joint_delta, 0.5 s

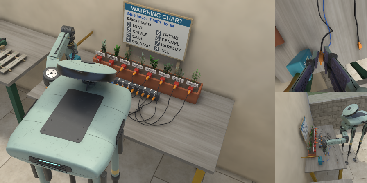R joints -74 106 81 68 -102 -104 -56, 702 375 149, 0 1 -100, -86 52 0, 13. Torso joints 592. Base. Camera -701 -386 1320, 72 14 -67, 25 -97 6

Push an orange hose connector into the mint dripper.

R513503478613469501583487
